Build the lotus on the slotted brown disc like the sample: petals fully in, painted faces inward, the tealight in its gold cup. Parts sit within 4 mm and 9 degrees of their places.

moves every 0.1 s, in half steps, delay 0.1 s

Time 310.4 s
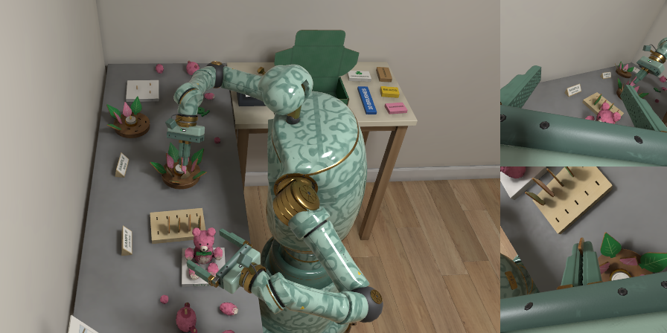C542 R464798576495587450406512531002e485773668 L488760463421507561561495579110e593791448

R444498613503570488500
R448500605500568490500
R451500600498570491500
R454500596493570492500
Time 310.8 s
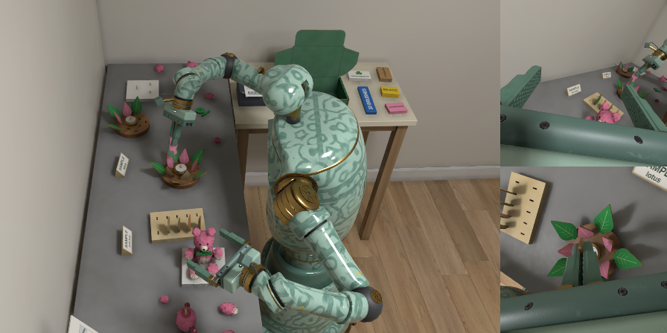C542 R451797601477588459439520577002e498771684 L488760463421507561561495579110e593791448

R455500594491568494500
R452500596491568496500
R451500600488568497500
R451502604484568499500
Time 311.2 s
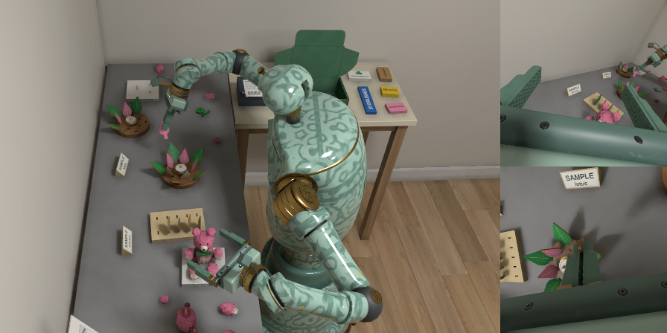C542 R441797621462586467484529594002e508772692 L488760463421507561561495579110e593791448

R450506608482566500500
R449510610479566502500
R450516608479566504500
R450524608476564505500
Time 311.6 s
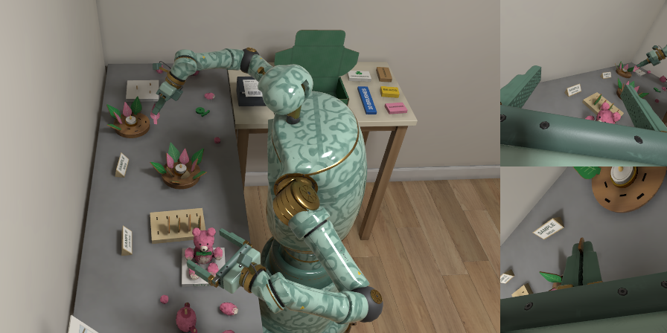C542 R431799641450583475523541588002e515773696 L488760463421507561561495579110e593791448

R450532606476560505500
R452542598478550505500
R456550580484536507500
R468552544491520504500
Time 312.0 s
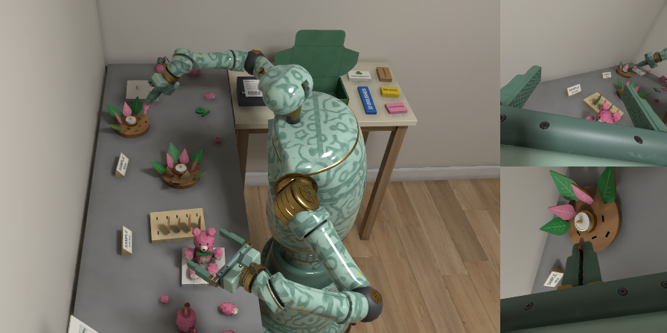C542 R419808664438577484554556563002e521778698 L488760463421507561561495579110e593791448

R481548510
R493530496
hold
R500500498
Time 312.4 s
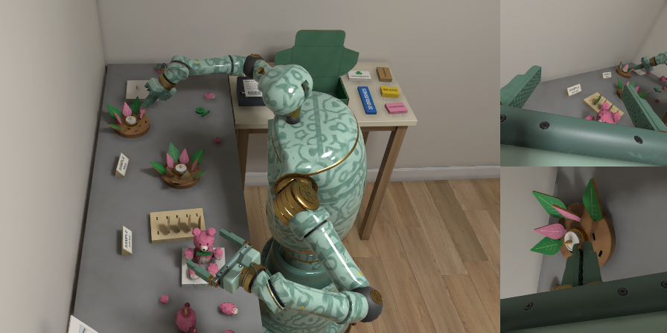C542 R417814666437576485556557560002e520780697 L488760463421507561561495579110e593791448

hold
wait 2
R497510505502500502500
R492520510
R489522514
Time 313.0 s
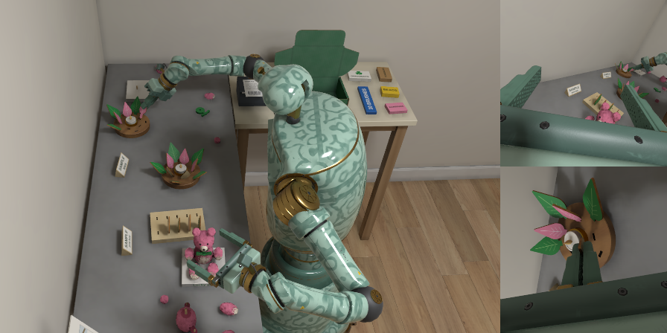C542 R416816666437576486555557561002e520781696 L488760463421507561561495579110e593791448

R489514514
R493508513
R497504512
R500504510
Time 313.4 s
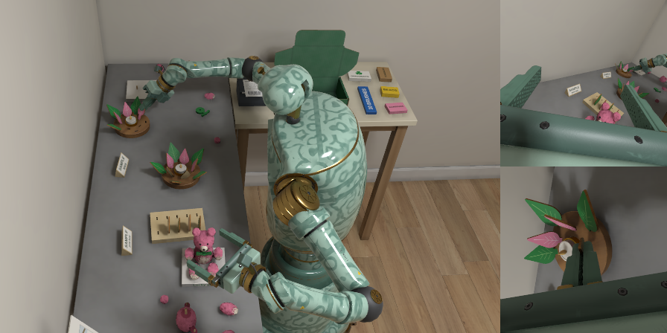C542 R414819669436576486555557561002e519782696 L488760463421507561561495579110e593791448

R500504508504500501500
R500504500519506498500
R500504492534512493500
R498504483544514493500
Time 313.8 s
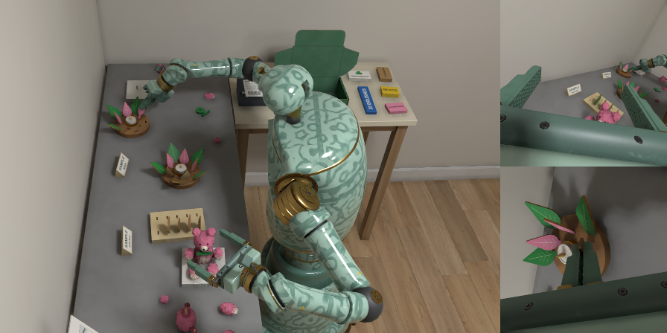C542 R414819670436576490555555563002e519782696 L489760463421507561561495579110e593791448

R496502481544514493500
R499498487529510498500
hold
hold
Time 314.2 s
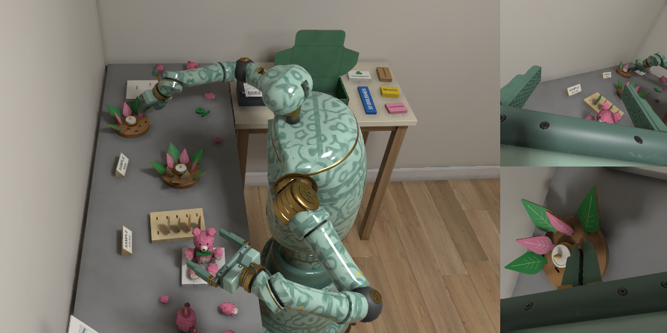C542 R414820667440578518563533570002e511782692 L488760463421507561561495579110e593791448

hold
hold
hold
R498502500498498500500
R498506502496494499500
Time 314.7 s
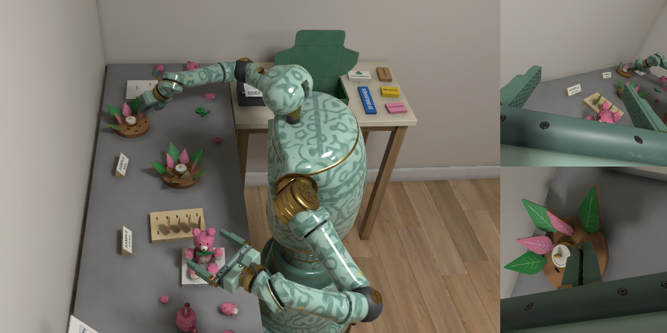C542 R414820667439578518563533570002e511782692 L488760463421507561561495579110e593791448

R495506503496486499500
R492502507498476500500
R488500510500466500500
R486502509500458500500
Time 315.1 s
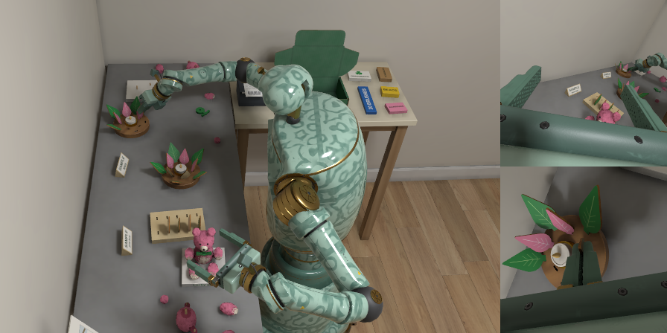C542 R412821667438578508554535577002e513782693 L488760463421507561561495579110e593791448

R484502509502450498500
R481502510502446498500
R477502509500442500500
R478504507500440502500
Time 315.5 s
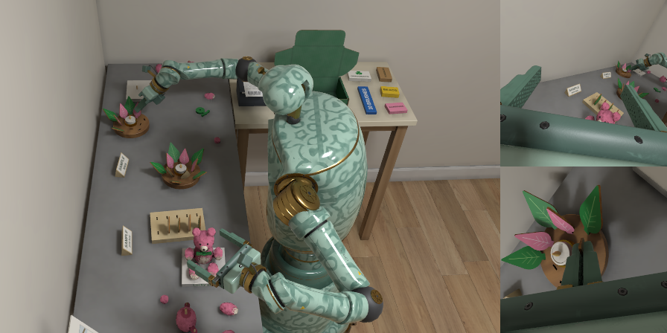C542 R409821669439579489528534589002e513781693 L489760463421507561561495579110e593791448

R477504503500440502500
R477504501500444500500
R478504497500448500500
R481504494500452500500
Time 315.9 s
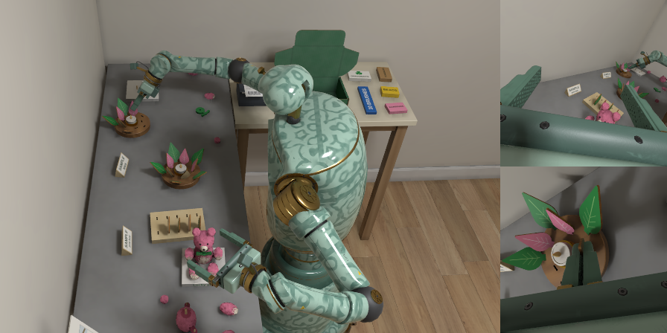C542 R404821670451578462485535592002e502780686 L489760463421507561561495579110e593791448

R485504493500460502500
R489504494500472502500
R497508497502490500500
R502508498502504500500
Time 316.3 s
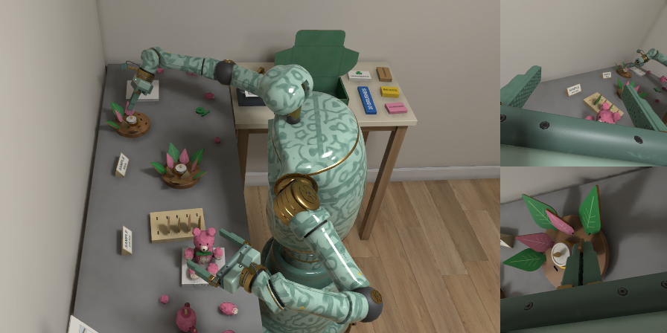C542 R401821669460578451463535586002e494777679 L489760463421507561561495579110e593791448

R504510499502508500500
R502506498500504498500
hold
hold
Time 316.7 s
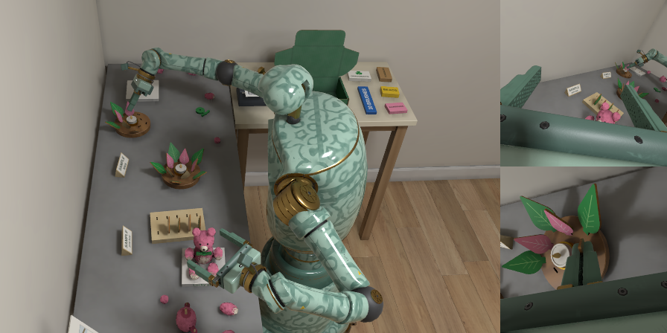C542 R402821669458578453466535587002e496778680 L489760463421507561561495579110e593791448

R502506498
hold
R500500500500500500500
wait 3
R500500500500500500516
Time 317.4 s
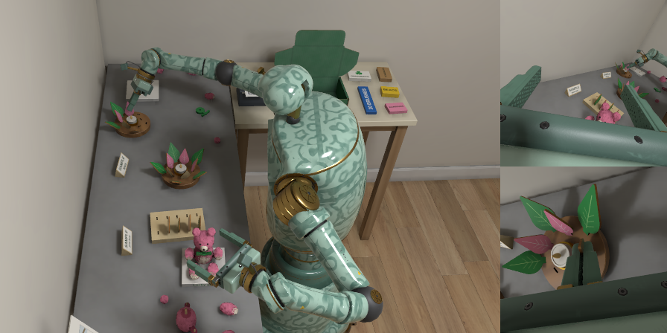C542 R401821669458578453466535587002e496778680 L488760463421507561561495579110e593791448

hold
hold
hold
R502498500
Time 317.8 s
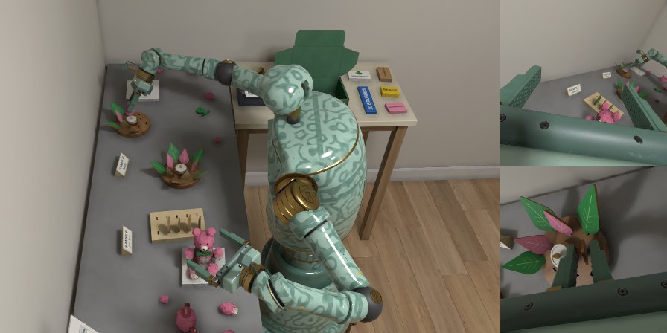C542 R401821669458578453466535587018e495778680 L488760463421507561561495579110e593791448

R506482510500500498500
R510460521
R515436524502500500500
R521424517502498500500
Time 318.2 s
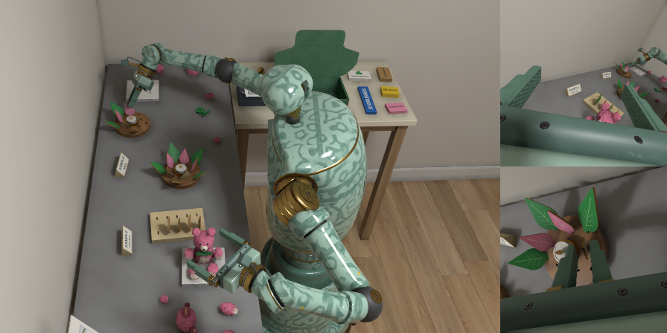C542 R403814673459578453466534588018e497775682 L488760463421507561561495579110e593791448

R529440470504490501500
R537472414508482502500
R545494379509474504500
R547498369509470504500
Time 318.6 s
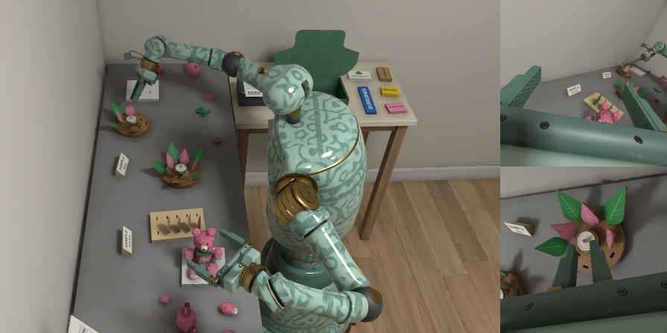C542 R410806659463580453456529585018e503773688 L488760463421507561561495579110e593791448

R550500368509466504500
R548502365511462505500
R549502363509458506500
R548502365509456506500
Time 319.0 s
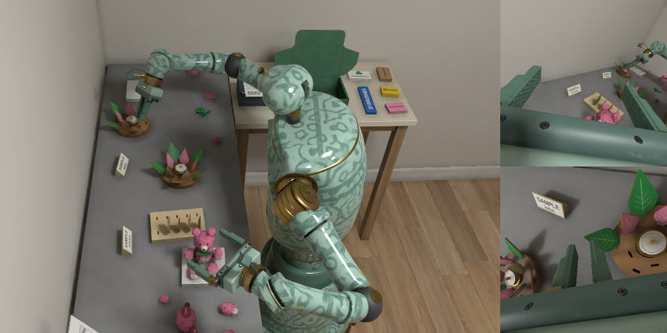C542 R419806635471582451437522575018e503774688 L488760463421507561561495579110e593791448

R548502367509456506500
R548500367507454508500
R548498365505452507500
R548500367505454507500
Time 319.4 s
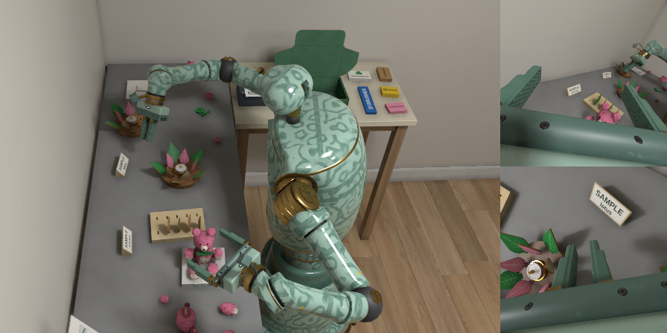C542 R431807603485584449413513548018e493775678 L488760463421507561561495579110e593791448

R548500367505454507500
R547498369502456509500
R549500370500458508500
R547500371498458508500
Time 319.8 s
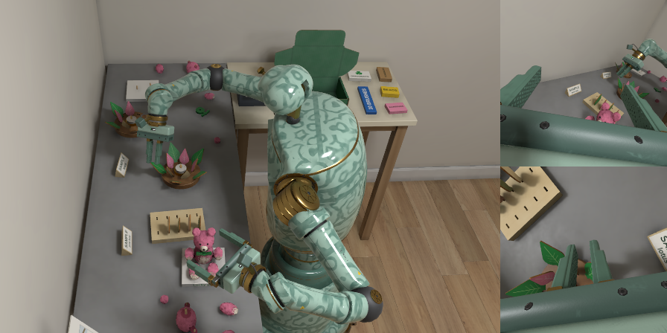C542 R441807576496585448402507518018e483776664 L488760463421507561561495579110e593791448

R547498371499460506500
R548498367499464506500
R547498369497470505500
R543498378497474505500
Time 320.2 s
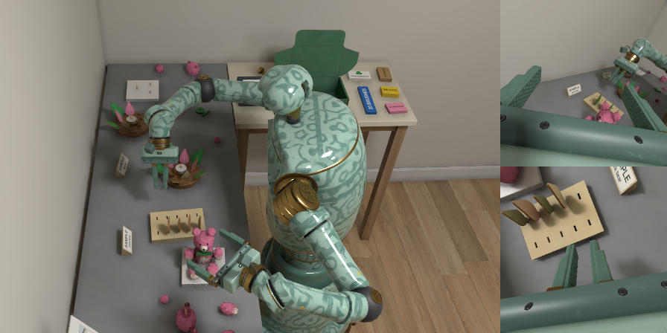C542 R451807548507585448400503491018e475775643 L488760463421507561560495579110e593791448

R534500401497480505500
R524500428497488503500
R513498462498494502500
hold
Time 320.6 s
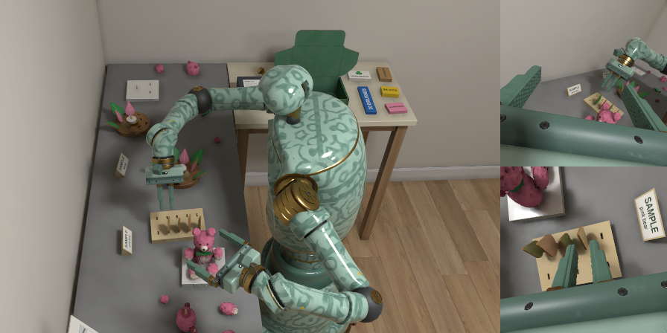C542 R457807532511585448402500480018e473774629 L488760463421507561561495579110e593791448

hold
hold
R502522492
R501542484498500500500e505534487
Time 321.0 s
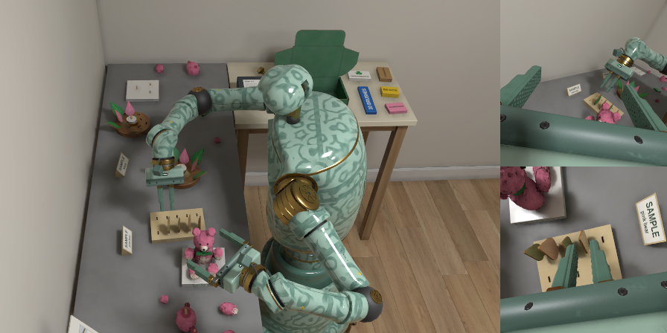C542 R457808531510584447402500480018e473775629 L488760463421507561561495579110e593791448

R502548482
R501542486
R502530490
R503520495
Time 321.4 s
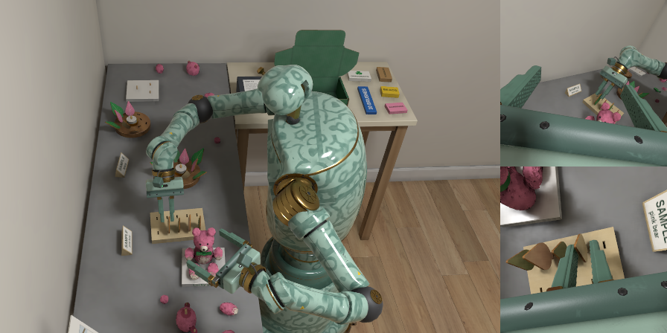C542 R457817528511584447402500480018e474781626 L488760463421507561561495579110e593791448

R502510498
hold
hold
R500498500500500500482
hold
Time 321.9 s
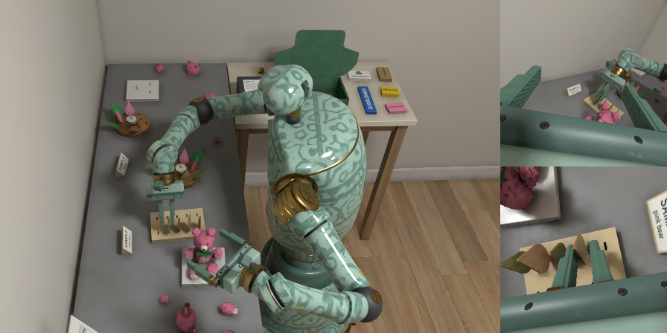C542 R457819528511584447402500480018e474782626 L488760463421507561561495579110e593791448

hold
hold
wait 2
R500472500
R499444504
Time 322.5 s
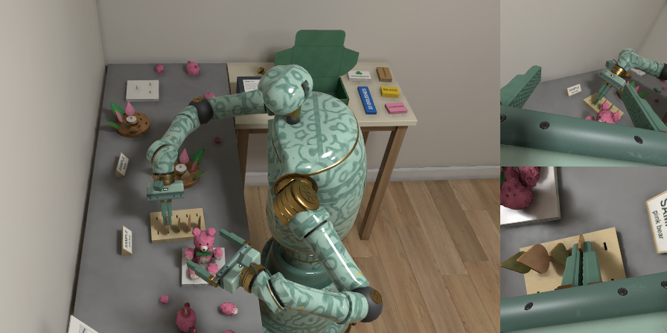C542 R457818528511584447402500480002e474782626 L488760463421507561561495579110e593791448

R495428523500504498500
R489430551501512496500
R479440586499522494500
R473452613500532492500
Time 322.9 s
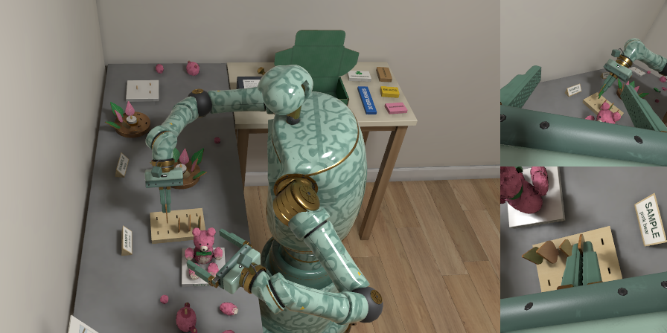C542 R455804535509584446401502486002e473773635 L488760463421507561561495579110e593791448

R468462628501540488500
R467468632499546485500e530500607
R467476632497548485500
R466484634497550485500
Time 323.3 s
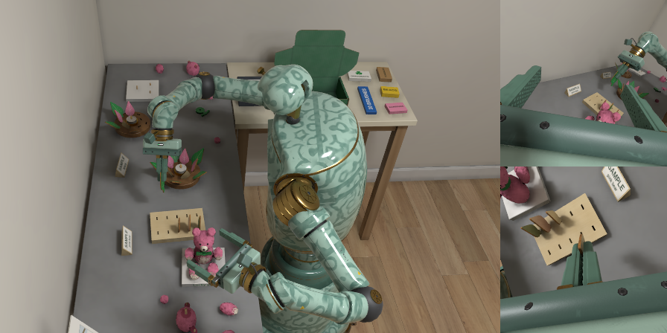C542 R449797557501583444401509512002e477772652 L488760463421507561561495579110e593791448

R466490636496552483500
R466496634494554482500
R466498634492556482500
R466500634489556483500
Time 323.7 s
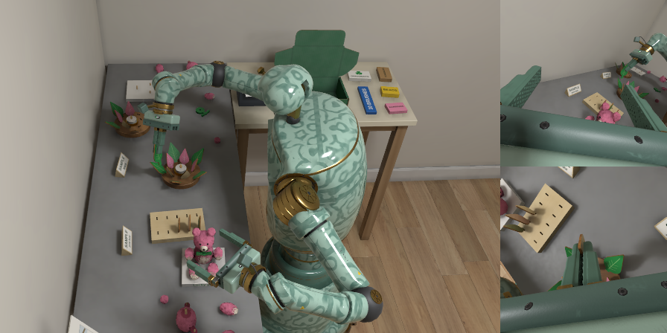C542 R441794589488581443417523550002e491774677 L488760463421507561561495579110e593791448

R464500633487558483500
R465498632485558482500
R467498632483556482500
R466500634482554482500
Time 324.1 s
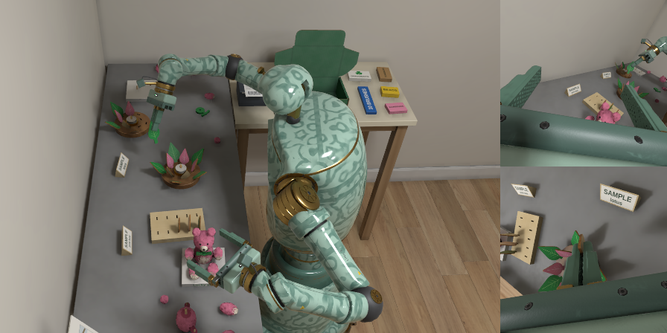C542 R433794617474578442448539576002e505775690 L488760463421507561561495579110e593791448

R466504634481552484500
R466510634479548483500
R467520630479546485500
R468528628479544485500
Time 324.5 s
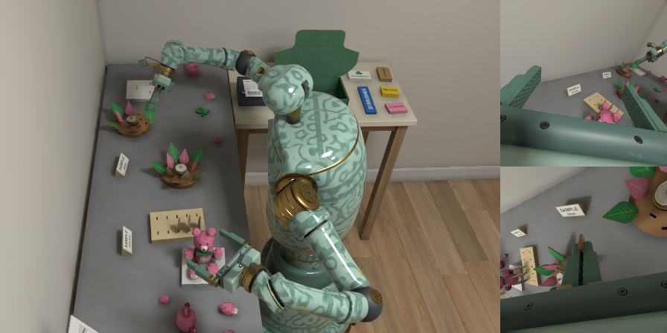C542 R427795642464574442479554582002e513775694 L488760463421507561561495579110e593791448

R468538628480542487500
R471546623480538487500
R472554609484530490500
R475556587487524493500
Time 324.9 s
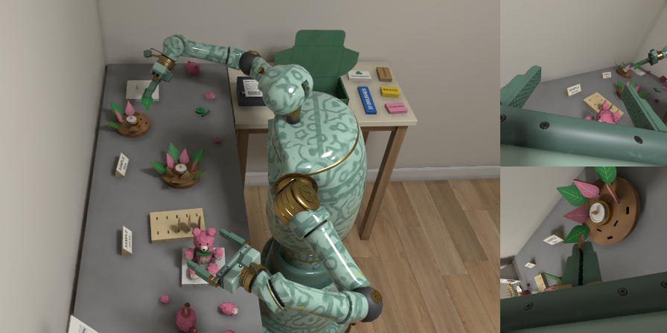C542 R420803668454569444509567574002e517777696 L488760463421507561561495579110e593791448

R481556541
R487548503
R492530488500500500500
hold
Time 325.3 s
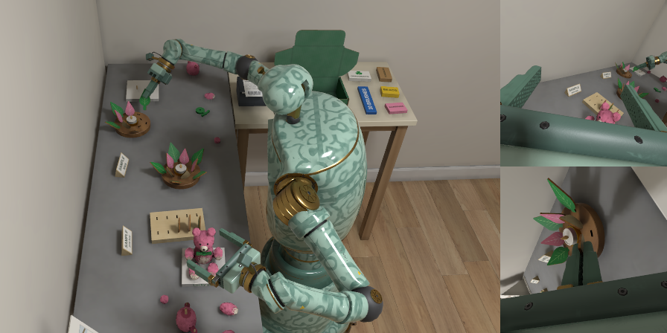C542 R416815679451567445519571568002e514781693 L488760463421507561561495579110e593791448

R500500498500500500500
hold
R498498500
R488504499502502502500
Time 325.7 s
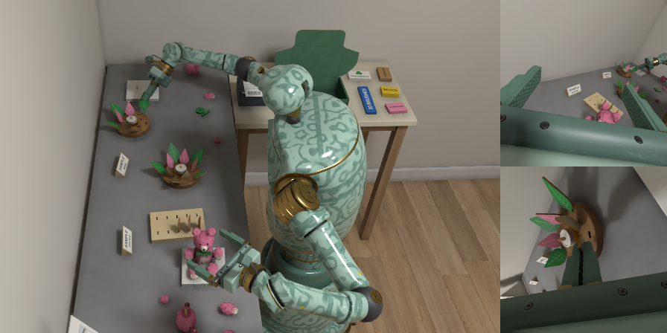C542 R415815679451567445520571568002e514781693 L488760463421507561561495579110e593791448

R478510499
R477512501
R483510504
R490508506
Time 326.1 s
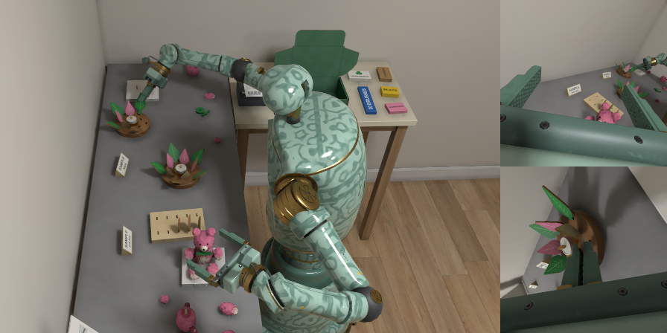C542 R411818679450567445519571568002e509782690 L488760463421507561561495579110e593791448

R492506507
R495506505
R495506505502502502500
R502504500504510509500
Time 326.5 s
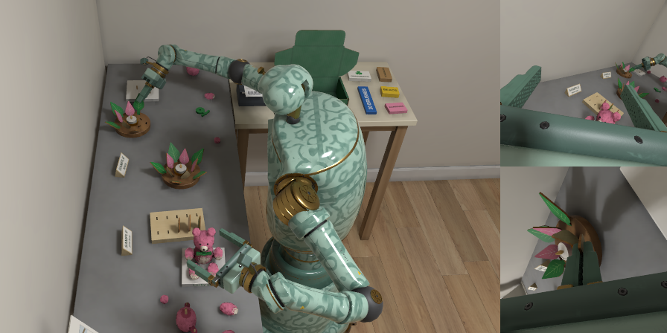C542 R410819680449567446519570568002e508782689 L488760463421507561561495579110e593791448

R507504495506520518500
R514504493507526524500
R517504489507524524500
R512502490505514515500
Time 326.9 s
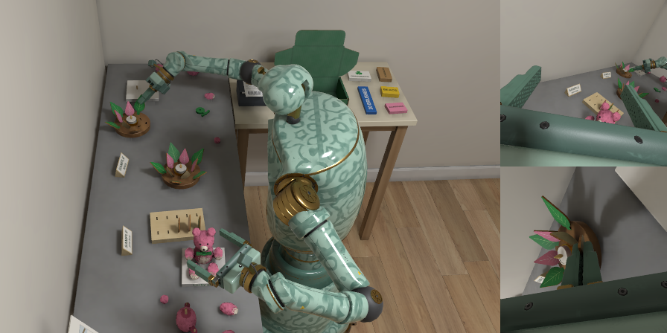C542 R411820679433561457520571568002e518785695 L489760463421507561561495579110e593791448

hold
hold
hold
hold
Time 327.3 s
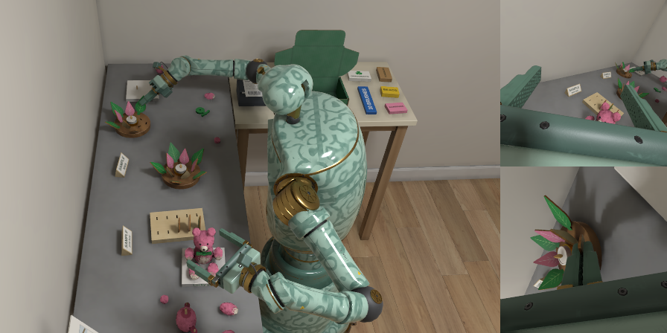C542 R412820678429558460520570568002e524786697 L488760463421507561561495579110e593791448

hold
R502498498
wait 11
R500500498
R497502495498496498500
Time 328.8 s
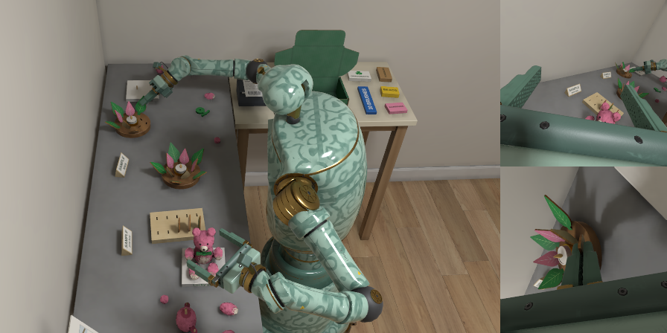C542 R413820678429558460520570568002e524786697 L488760463421507561561495579110e593791448

R493504496498490498500
R487504501498482500500
R483502504498474500500
R478502505500468500500
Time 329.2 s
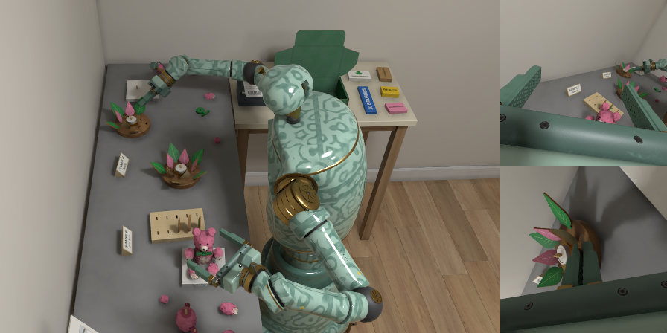C542 R411821678434559453514571569002e518787693 L489760463421507561561495579110e593791448

R479502502500470500500
R484502499500478500500
R495504497500492500500
R503504497500504500500
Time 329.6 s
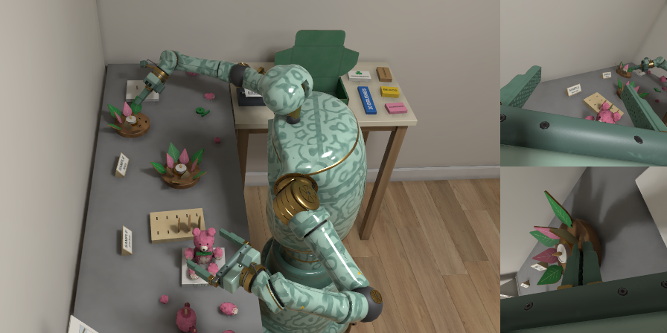C542 R407821678444559442501571571002e507786688 L488760463421507561561495579110e593791448

R505504497500508500500
hold
hold
hold
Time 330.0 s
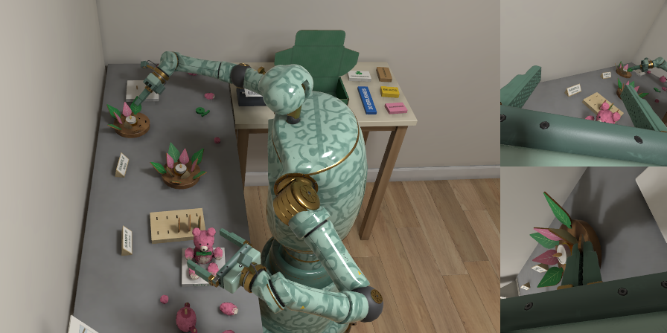C542 R407821678441558444503571570002e510787689 L488760463421507561561495579110e593791448

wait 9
R500500500500500500500
hold
hold
hold
R500500500500500500516
hold
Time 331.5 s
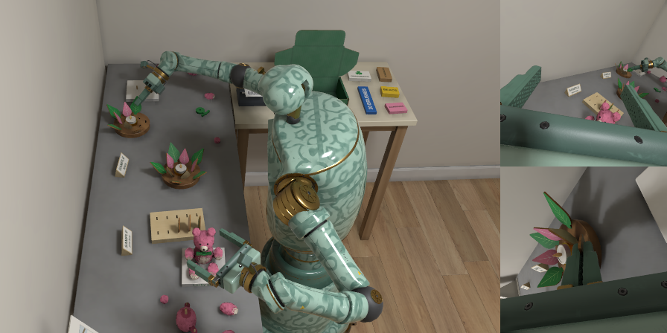C542 R407821678441558444503571570018e509787689 L488760463421507561561495579110e593791448

R500498500
hold
R505492507
R515478524
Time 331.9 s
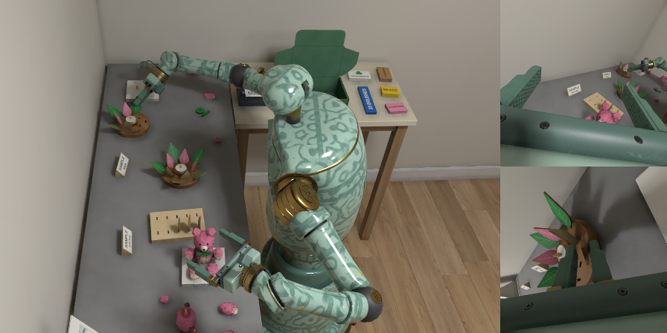C542 R407821678441558444503571570018e510786689 L488760463421507561561495579110e593791448

R527460537
R534444542502498498500
R537440518504494501500
R540446460512486503500
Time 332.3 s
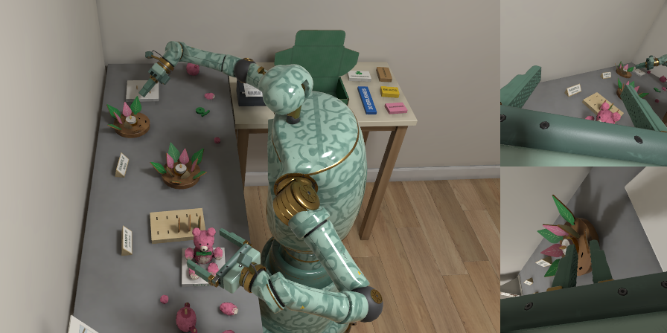C542 R414811685442559444501570571018e515781694 L488760463421507561561495579110e593791448

R541458407517478506500
R541464378523470509500
R540472374525466510500
R541478372525462510500
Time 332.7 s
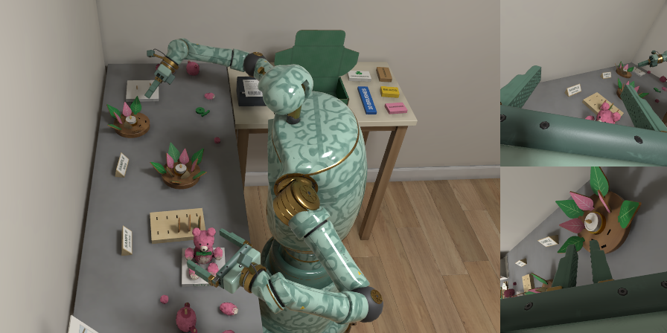C542 R422803663450565443483558580018e522778698 L488760463421507561561495579110e593791448

R541484370525458510500
R542490366524454511500
R541494368522454511500
R543500370522452513500
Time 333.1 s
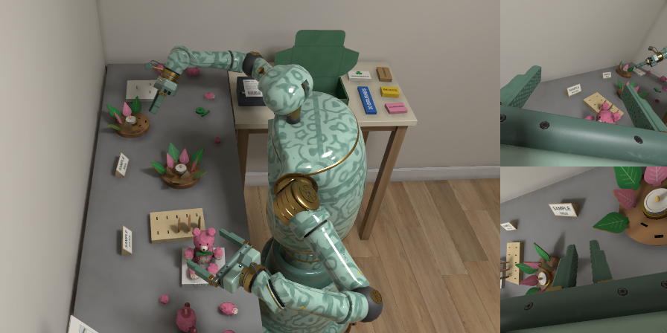C542 R431801635462572441454541579018e517778696 L488760463421507561561495579110e593791448

R543500370522450513500
R543500370520448513500
R541500370517446514500
R541502372515446514500
